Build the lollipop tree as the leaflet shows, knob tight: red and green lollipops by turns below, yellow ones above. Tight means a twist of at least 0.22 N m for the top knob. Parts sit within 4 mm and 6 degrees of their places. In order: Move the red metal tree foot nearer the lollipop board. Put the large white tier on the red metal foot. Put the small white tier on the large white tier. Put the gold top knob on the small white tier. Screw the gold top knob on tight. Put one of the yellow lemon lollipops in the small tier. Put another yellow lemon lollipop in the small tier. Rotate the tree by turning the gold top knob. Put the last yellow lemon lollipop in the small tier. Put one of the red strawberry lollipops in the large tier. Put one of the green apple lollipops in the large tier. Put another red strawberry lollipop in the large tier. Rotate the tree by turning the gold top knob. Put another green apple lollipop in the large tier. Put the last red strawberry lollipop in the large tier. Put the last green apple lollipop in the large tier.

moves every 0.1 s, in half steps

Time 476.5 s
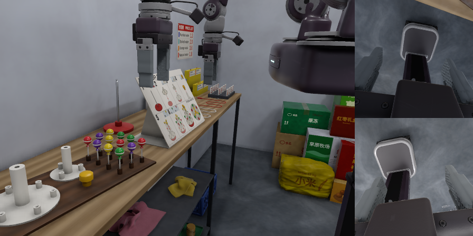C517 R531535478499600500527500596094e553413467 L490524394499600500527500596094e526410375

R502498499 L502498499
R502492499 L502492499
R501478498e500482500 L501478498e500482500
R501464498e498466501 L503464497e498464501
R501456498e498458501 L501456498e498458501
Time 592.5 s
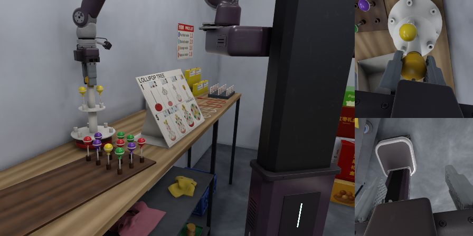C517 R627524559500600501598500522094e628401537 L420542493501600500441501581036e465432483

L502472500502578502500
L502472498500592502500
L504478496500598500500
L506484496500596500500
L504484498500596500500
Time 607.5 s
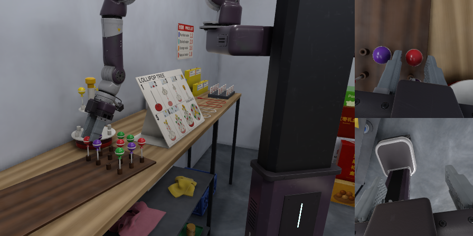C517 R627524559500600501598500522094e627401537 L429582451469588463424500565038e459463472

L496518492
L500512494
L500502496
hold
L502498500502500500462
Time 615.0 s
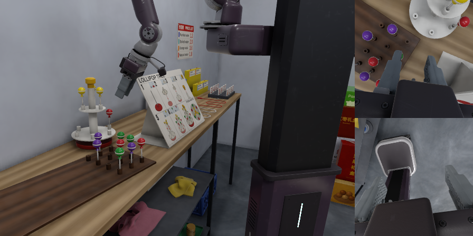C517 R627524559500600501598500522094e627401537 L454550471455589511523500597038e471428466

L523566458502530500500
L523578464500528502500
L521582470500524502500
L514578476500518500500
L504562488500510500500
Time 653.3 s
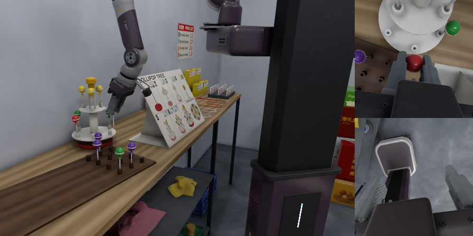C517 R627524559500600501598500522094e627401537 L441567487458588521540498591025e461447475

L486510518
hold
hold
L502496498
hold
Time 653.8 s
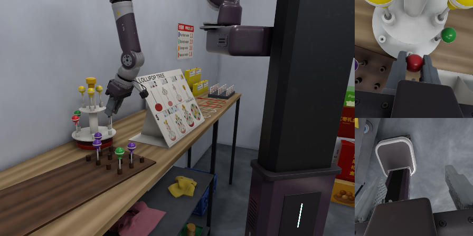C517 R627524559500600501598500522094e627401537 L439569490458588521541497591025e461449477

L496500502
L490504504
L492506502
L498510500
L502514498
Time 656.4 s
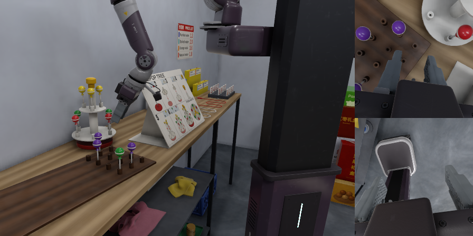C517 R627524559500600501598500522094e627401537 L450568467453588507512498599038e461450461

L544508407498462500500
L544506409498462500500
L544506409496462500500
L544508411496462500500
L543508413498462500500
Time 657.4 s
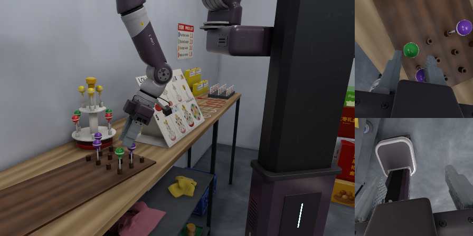C517 R627524559500600501598500522094e627401537 L463576431457588482462500593038e471459431

hold
hold
hold
L498512496
L494524490
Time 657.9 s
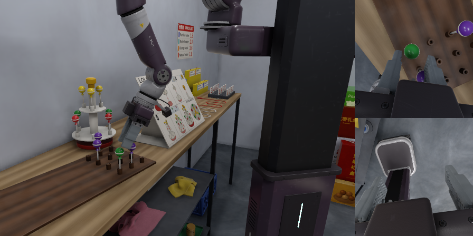C517 R627524559500600501598500522094e627401537 L463578430457588482462500592038e471460430

L492528490
L490528492
L490526494
L490520496500500502500
L494510498
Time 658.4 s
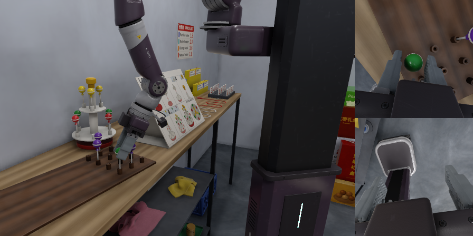C517 R627524559500600501598500522094e627401537 L460585428456588482462500593038e471467430

hold
hold
L502498500500500500462
hold
hold
hold
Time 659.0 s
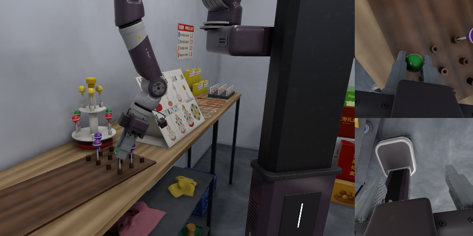C517 R627524559500600501598500522094e627401537 L460585428456588482462500593025e471467430

L502494500
L502476500
L502456500
L502438500
L500426502500502500500
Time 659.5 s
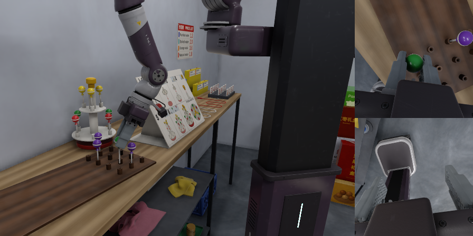C517 R627524559500600501598500522094e627401537 L460574428456588482462500593025e471459430

L496422506500506500500
L492424512500514500500
L486444522500524500500
L480466528500532500500
L477482532500534500500
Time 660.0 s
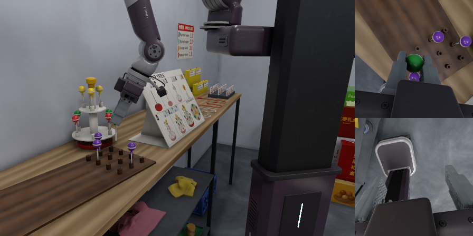C517 R627524559500600501598500522094e627401537 L456559433454588490481501598025e473441433

L475488532502536500500
L475490534502536500500
L477490534500536500500
L479492532500536500500
L479494532500536500500
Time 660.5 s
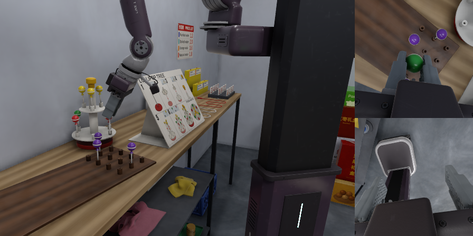C517 R627524559500600501598500522094e627401537 L449557442454588506516501599025e472438436

L479494532500536502500
L479496532500536502500
L481500534500536500500
L481500532500536500500
L481502532500536500500
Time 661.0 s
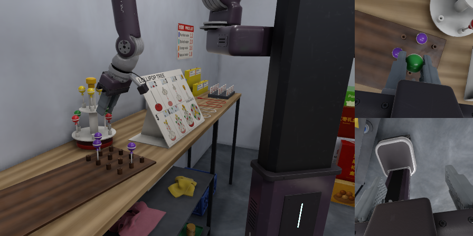C517 R627524559500600501598500522094e627401537 L444557450458589519545502589025e470437439

L479504532500536500500
L481506532502534500500
L481506530502534500500
L481508530500536500500
L481510532500536500500
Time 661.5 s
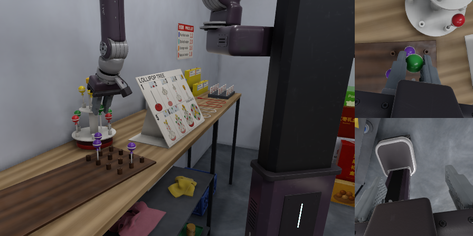C517 R627524559500600501598500522094e627401537 L437560460469589533575502566025e465440443

L483512532500534500500
L483512530500534502500
L481512530500536502500
L481512530500536500500
L479514534500532500500
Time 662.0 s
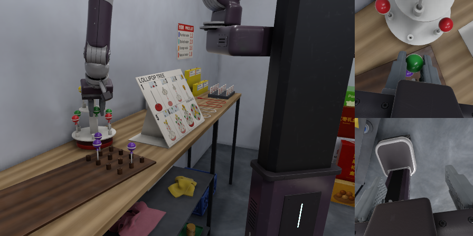C517 R627524559500600501598500522094e627401537 L431564468482589541593502537025e461445448

L475518536500526500500
L473520534500516500500
L475518530500506502500
L488508518
L498500506
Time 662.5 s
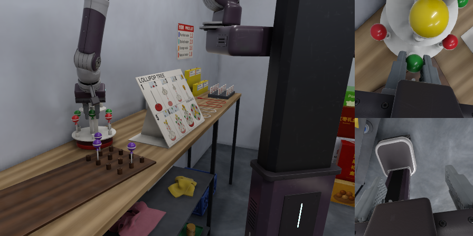C517 R627524559500600501598500522094e627401537 L426569476486589543596502527025e458452455

L502496500
hold
hold
hold
L500500504
L500504508
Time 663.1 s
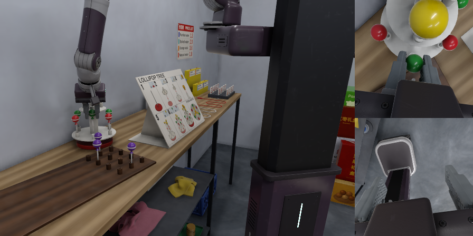C517 R627524559500600501598500522094e627401537 L425569476486589543596502527025e458452455

L500506506
L500510500
L502514498
L504518498
L502520498
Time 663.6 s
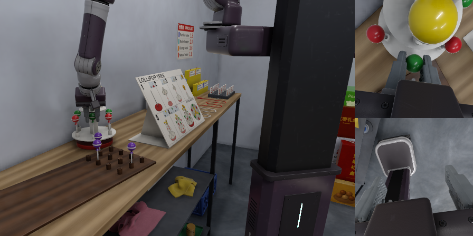C517 R627524559500600501598500522094e627401537 L425573477486589543596502527025e457456456

L502520500
L502512500
hold
hold
L502498500500500500513
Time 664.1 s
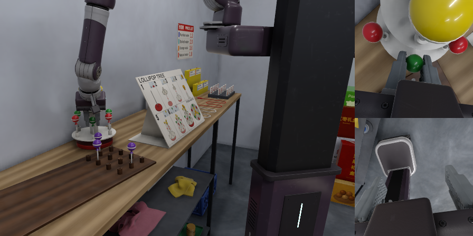C517 R627524559500600501598500522094e628401537 L425576477486589543596502527025e457459456

hold
hold
hold
L504494498
L506476490
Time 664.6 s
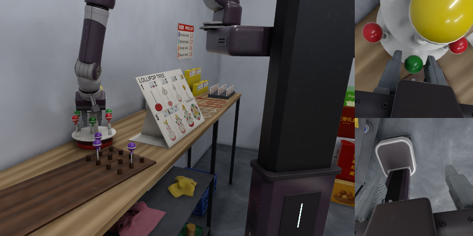C517 R627524559500600501598500522094e627401537 L425576477486589543596502527038e457459456

L508456480500498500540
L516438478500494500540
L528428478498488498526
L540418479496478496500
L550414483496470496500
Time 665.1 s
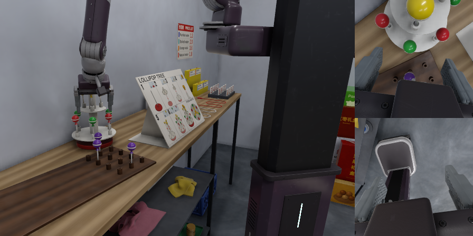C517 R627524559500600501598500522094e627401537 L431559471482590540593502537094e461441452

L556412485496466494500
L556414485496466494500
L554416485496466494500
L552420485498468494500
L544436487498476496500
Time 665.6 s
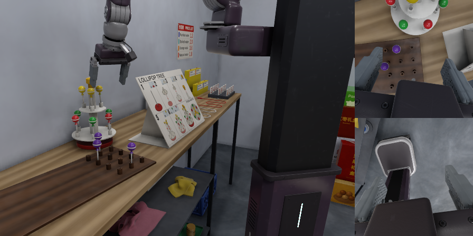C517 R627524559500600501598500522094e627401537 L445535467474592529576501565094e476415453

L532454491498482496500
L518476496
L506494500500498498500
hold
hold
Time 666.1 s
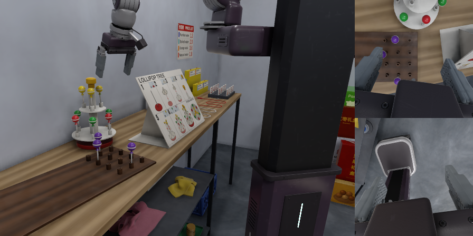C517 R627524559500600501598500522094e627401537 L449529466473593527570500571094e481409454

hold
hold
hold
hold
hold
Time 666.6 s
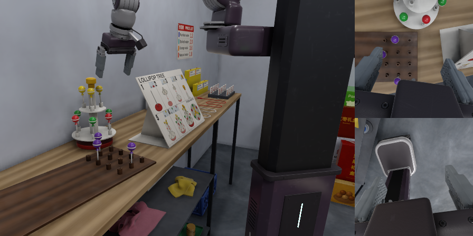C517 R627524559500600501598500522094e627401537 L449529466473593527570500571094e481409454

hold
hold
hold
hold
hold
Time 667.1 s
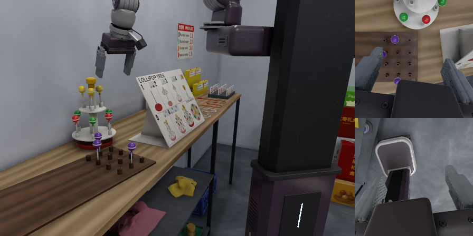C517 R627524559500600501598500522094e627401537 L449529466473593527570500571094e481409454

done
